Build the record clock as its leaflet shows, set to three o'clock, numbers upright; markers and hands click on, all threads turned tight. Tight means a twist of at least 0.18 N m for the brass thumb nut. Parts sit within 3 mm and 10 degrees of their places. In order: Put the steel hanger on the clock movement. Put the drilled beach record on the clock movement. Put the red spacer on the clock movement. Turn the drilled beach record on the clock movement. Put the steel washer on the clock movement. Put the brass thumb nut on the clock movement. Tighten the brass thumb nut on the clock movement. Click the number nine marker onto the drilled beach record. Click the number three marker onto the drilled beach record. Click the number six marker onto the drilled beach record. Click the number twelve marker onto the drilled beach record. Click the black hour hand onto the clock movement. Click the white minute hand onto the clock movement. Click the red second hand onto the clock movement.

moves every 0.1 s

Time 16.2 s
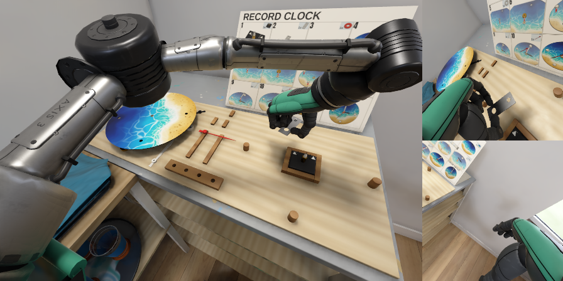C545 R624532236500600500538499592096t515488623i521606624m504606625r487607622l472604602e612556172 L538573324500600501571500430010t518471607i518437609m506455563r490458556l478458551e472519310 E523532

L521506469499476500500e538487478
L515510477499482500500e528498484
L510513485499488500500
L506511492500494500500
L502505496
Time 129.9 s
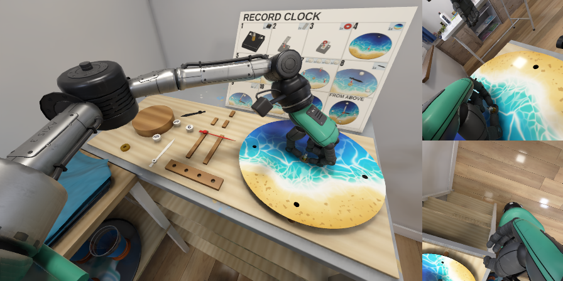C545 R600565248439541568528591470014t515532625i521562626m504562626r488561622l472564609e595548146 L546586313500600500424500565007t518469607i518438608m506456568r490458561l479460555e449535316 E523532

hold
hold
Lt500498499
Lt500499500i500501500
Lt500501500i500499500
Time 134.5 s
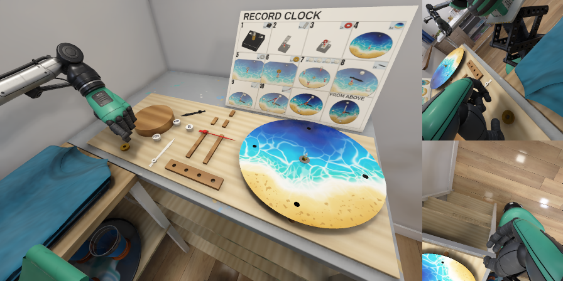C545 R600564248439541568528591470014t515532625i521562626m504562626r488561622l472564609e595548146 L427581338500600500424500565020t517477607i517429607m506456574r490460566l479461559e383534280 E523532

L496510501
hold
hold
hold
hold
L499507499
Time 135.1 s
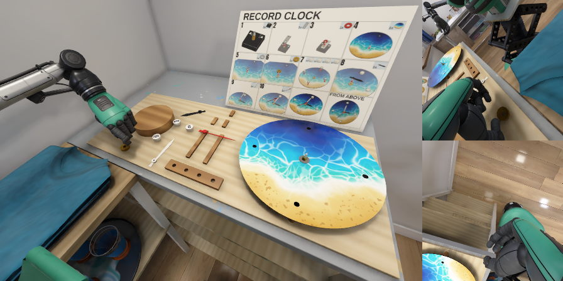C545 R600564248439541568528591470014t515532625i521562626m504562626r488561622l472564609e595548146 L426584338500600500424500565020t517477607i517429607m506456574r490460566l479461559e382534280 E523532

L498514498
L499516498
L499514499
L500511500
L500509499
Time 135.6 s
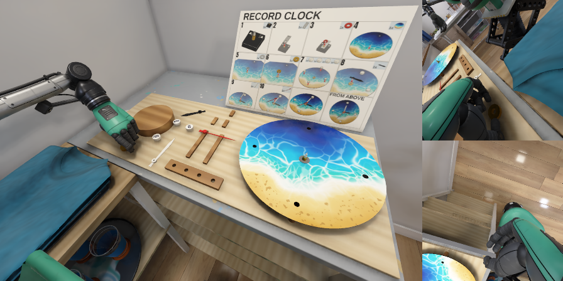C545 R600564248439541568528591470014t515532625i521562626m504562626r488561622l472564609e595548146 L425591337500600500424500565020t517477607i517429607m506456574r490460566l479461559e382535280 E523532

L500506499
Li500500501
hold
Lt500499500
Lt500497500i500502501
Lt501495500i501504501
hold
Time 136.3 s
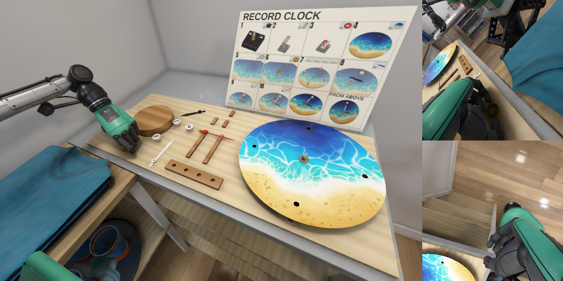C545 R600564248439541568527591470014t515532625i521562626m504562626r488561622l472564609e595548146 L426592337500600500424500565017t517475606i517430607m506456574r490460566l479461559e382535280 E523532

Li501505501
Lt500498500
Lt500498500i500505500
Lt500498500i500505500
Lt500497500i500502500
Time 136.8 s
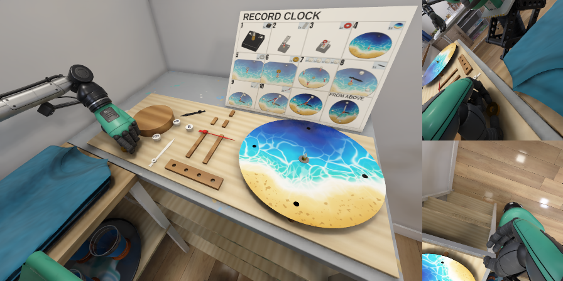C545 R600564248439541568528591470014t515532625i521562626m504562626r488561622l472564609e595548146 L426592337500600500424500565012t517472606i517433607m506456574r490460566l479461559e382535280 E523532

Lt500500499
Lt500498499i500503499m500500498r500499498l500500499
Lt501496498i501506498m500500497r500500497l501500497
L498502501m500500497
Lt501495499i501506499m500500497r500500497l501499497
Lm500500497r500500497
Lm500500497l500500498
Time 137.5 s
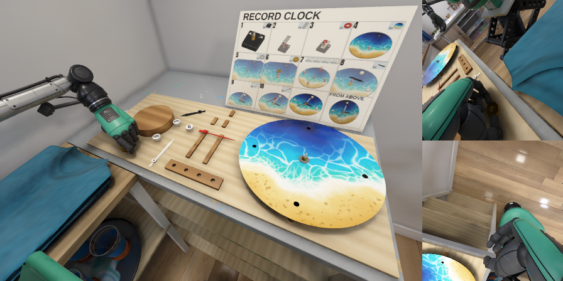C545 R600564248439541568528591470014t515532625i521562626m504562626r488561622l472564609e595548146 L425592337500600500424500565011t517471606i518434607m506456569r491460561l479460555e382535280 E523532

Lm500500497r499500497l500500498
hold
L499500500i501507498m500500497r500499497l500499498
L499492500
L499480500m500500497r500499498l500499498
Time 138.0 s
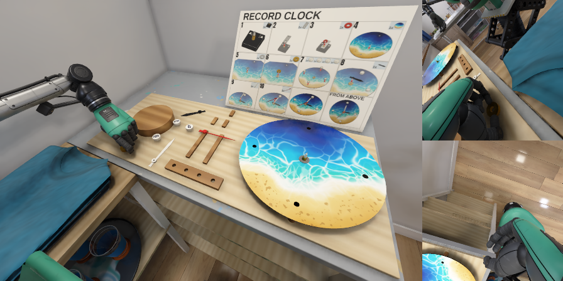C545 R600564248439541568528591470014t515532625i521562626m504562626r488561622l472564609e595548146 L425591337500600500424500565011t517472607i518435607m506456565r490459558l479459552e382535280 E523532

L500470500
L503466499500498500500
L513467497500489500500t500494497m500499499r499498499l500499499
L525472495500478500500
L538484492500465500500
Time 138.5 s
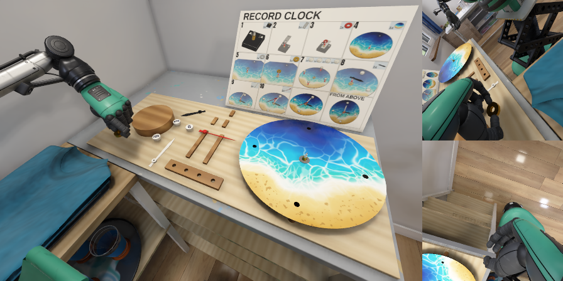C545 R600564248439541568528591470014t515532625i521562626m504562626r488561622l472564609e595548146 L431574336500600500414499552011t518472606i518435607m506455563r490457556l478458551e381533277 E523532

L548494490500456499500
L552498489500453499500e489502476
L552499489500453499500e492504482
L549500489500456498500
L544499490501460498500
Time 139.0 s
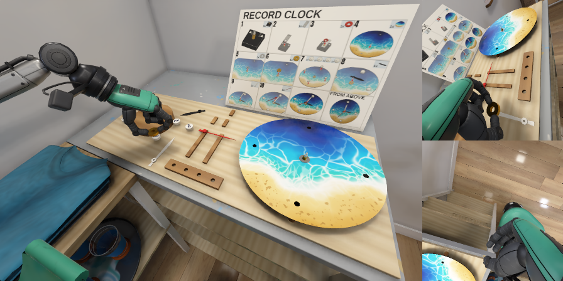C545 R600564247439541568528591470014t515532625i521562626m504562626r488561622l472564609e595548146 L457573330499600499405499470012t517472606i518435607m506455563r490457556l478458550e376533267 E523532

L541500490500463499500
L541500491500464499500
L541500491501465500500
L542500491501464500500e528498551
L544500491500461499500
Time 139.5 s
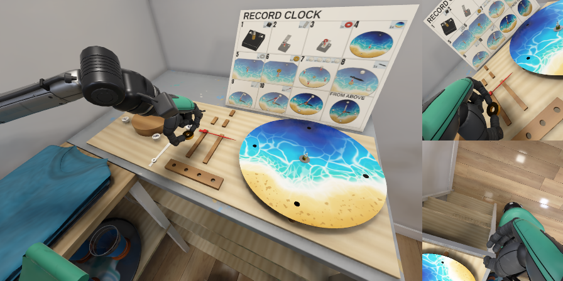C545 R600564247439541568528591470014t515532625i521562626m504562626r488561622l472564609e595548146 L480573325499600499445499416012t517472606i518435607m506455563r490457556l478458550e384533283 E523532

L546499491501459500500
L548500490500458501500
L550500489500456501500e594482556
L552500488500454501500e601462537
L553499488500453501500e603452516
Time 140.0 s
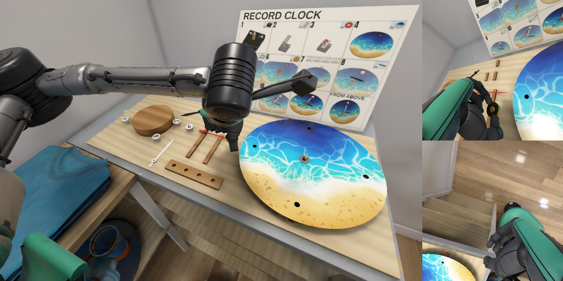C545 R600564248439541568528591470014t515532625i521562626m504562626r488561622l472564609e595548146 L506573320501600499523499403011t517472606i518435607m506455563r490457556l478458550e428524313 E523532

L553499488500452501500e599452497
L552500489500452501500e593461483
Re500499499 L551499489500453501500e584473473
L549500489500455500500e571495473
L542504491500462499500e555516480
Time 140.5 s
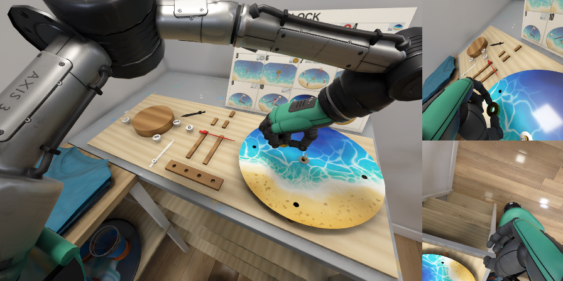C545 R600565248439541568528591470014t515532625i521562626m504562626r488561622l472564609e595548146 L534573315499600500590501457012t517472606i518435607m506455563r490457556l478458550e476508305 E523532

L533508493500470499500e540521484
L522512495500480499500e529514486
L514513497500488499500e521501485
L507508499500494499500e511495489
Le502496496
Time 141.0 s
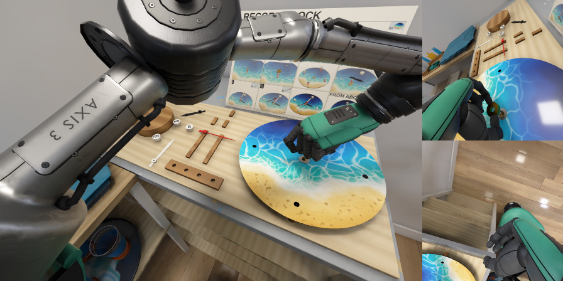C545 R600564248439541568528591470014t515532625i521562626m504562626r488561622l472564609e595548146 L545578312499600500600501491012t517472606i518435607m506455563r490457556l478458550e491513296 E523532

hold
hold
L500504500
L500509499
L500511499
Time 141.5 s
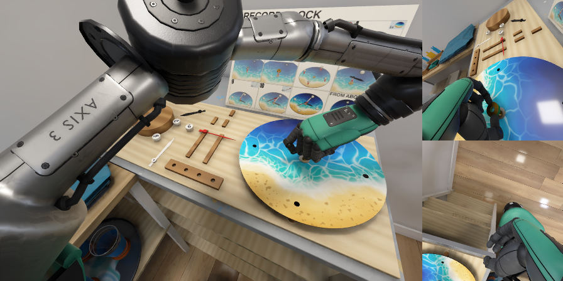C545 R600564247439541568528591470014t515532625i521562626m504562626r488561622l472564609e595548146 L545580312500600500600500491012t517472606i518435607m506455563r490457556l478458550e492513296 E523532

L500510500e501502499
L500506501
L500502501
L499501500
L498500499
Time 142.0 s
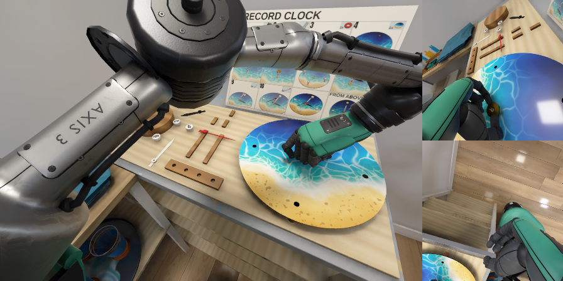C545 R600564248439541568528591470014t515532625i521562626m504562626r488561622l472564609e595548146 L545583312500600500600500491012t517472606i518435607m506455563r490457556l478458550e492514296 E523532

L499500499
L501500499e501497497
Le501499498
L502500500
L500501501
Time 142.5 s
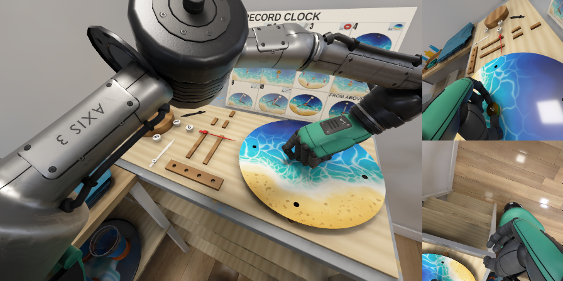C545 R600565248439541568528591470014t515532625i521562626m504562626r488561622l472564609e595548146 L546584312500600500600500491011t517472606i518435607m506455563r490457556l478458550e493515296 E523532

L499501502
L498500501
L498499499
L499500498
L500500498
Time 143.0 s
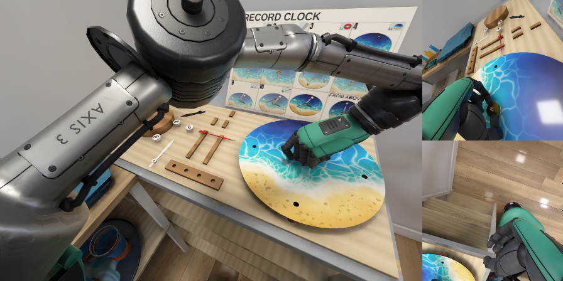C545 R600565248439541568528591470014t515532625i521562626m504562626r488561622l472564609e595548146 L545584312500600500600500491011t517472606i518435607m506455563r490457556l478458550e492515296 E523532

L501500499
L502500500
L501500500
L499501500
hold
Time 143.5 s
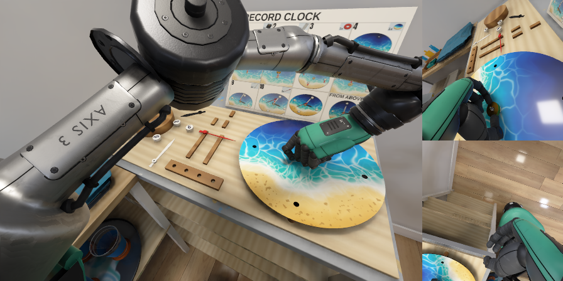C545 R600565248439541568528591470014t515532625i521562626m504562626r488561622l472564609e595548146 L546585312500600500600500491011t518472606i518435607m506455563r490457556l478458550e493515296 E523532

hold
hold
hold
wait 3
L499498500
hold
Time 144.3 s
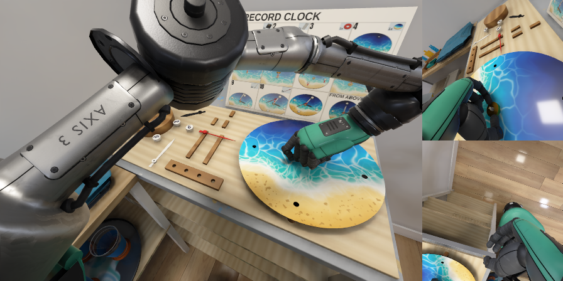C545 R600565248439541568528591470014t515532625i521562626m504562626r488561622l472564609e595548146 L545585312500600500600500491011t518472606i518435608m506455563r490457556l478458550e492515296 E523532

hold
hold
L500500499
hold
L500500500
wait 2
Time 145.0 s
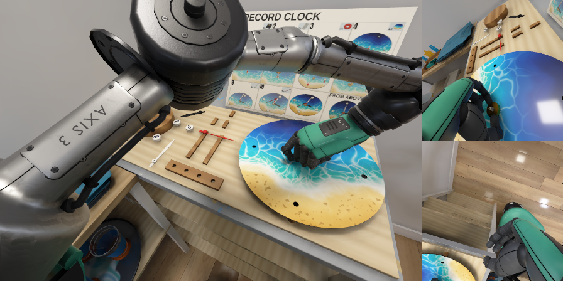C545 R600565248439541568528591470014t515532625i521562626m504562626r488561622l472564609e595548146 L545585312500600500600500491011t518472606i518435608m506455563r490457556l478458550e492515296 E523532

L498499501500511500500i501507497e495500505
L497498502500524500500t499493497i501508496e489500510
L498499502500537500500e481505516
L499499502500547500500t500493497e474513522
L499499502501551499500
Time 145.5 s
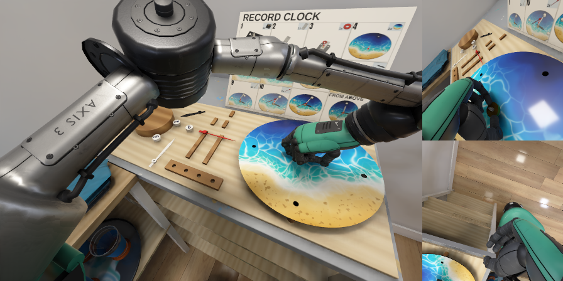C545 R600565248439541568527591470014t515532625i521562626m504562626r488561622l472564609e595548146 L545585313500600499582500442012t517472607i518435607m506455563r490457556l478458550e485518303 E523532

L499499502501552499500
L500498502501553500500
L500499502500553500500
L500499501500552500500
L500499500501552500500
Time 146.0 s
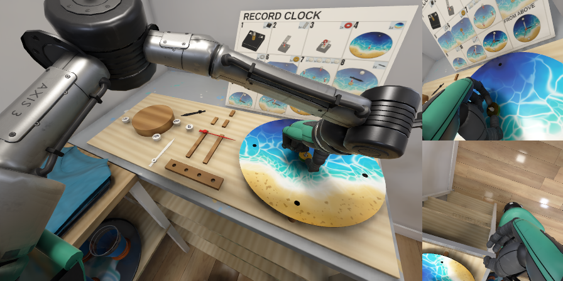C545 R600564248439541568528591470014t515532625i521562626m504562626r488561622l472564609e595548146 L545584313500600500496500400012t517472607i518435607m506455563r490457556l478458550e465513311 E523532

L501499499500553499500e455499508
L501499499500552499500
L501499499500551499500
L501500499500550500500e468507502
L501500499499546499500
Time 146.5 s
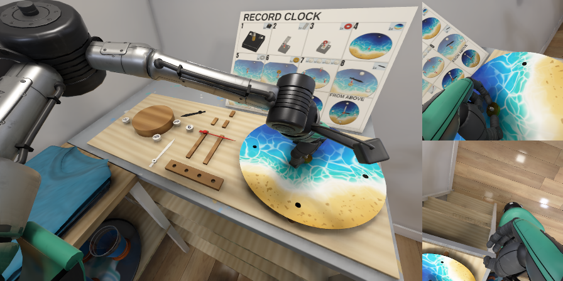C545 R600565248439541568528591470014t515532625i521562626m504562626r488561622l472564609e595548146 L545585313499600501415500448011t517472607i517435607m506455563r490457556l478458550e443516314 E523532

L501499499499540499500
L501499499500538499500
L501499499500538499500
L501500499500538499500e504540506
L501500499500541500500e512545505
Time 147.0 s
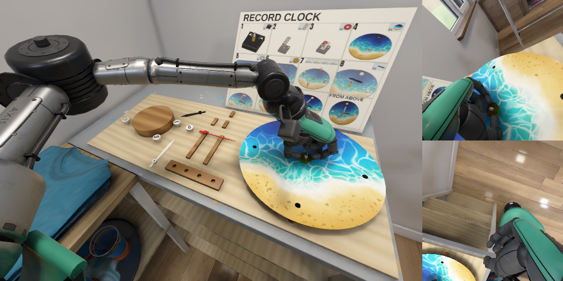C545 R600565248439541568528591470014t515532625i521562626m504562626r488561622l472564609e595548146 L546585313500600500402500519012t517472607i518435607m506455563r490457556l478458550e440528316 E523532

L501501499500547500500
L501500498500552500500
L501500497501553500500e545511497
L501500497501553500500
L500500497500553500500e554496489
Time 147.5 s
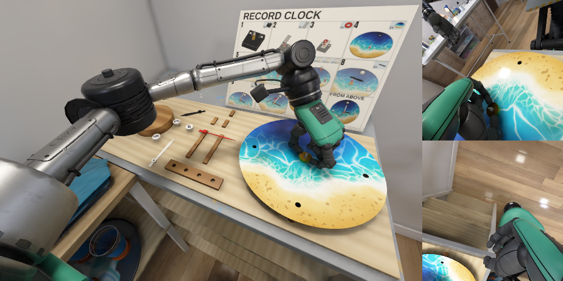C545 R600564247439541568528591470014t515532625i521562626m504562626r488561622l472564609e595548146 L546585312500600500458500591012t517472607i518435607m506455563r490457556l478458550e460539315 E523532

L500500496500553500500
L500500496501553500500e552491480
L499500496502554501500e549491478
L499500496502554501500e542485477
L499500497502548501500e532476479
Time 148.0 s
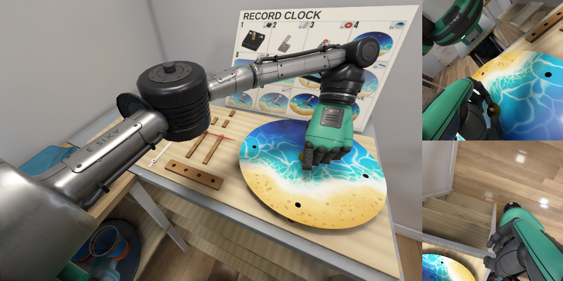C545 R600564247439541568528591470014t515532625i521562626m504562626r488561622l472564609e595548146 L546585312501600499554500584012t518473607i518436607m506455563r490457556l478458550e485533304 E523532

L499500498502538501500e521475483
L499500498502525501500
L499500499502511501500e506492495
L499500499501503501500
hold
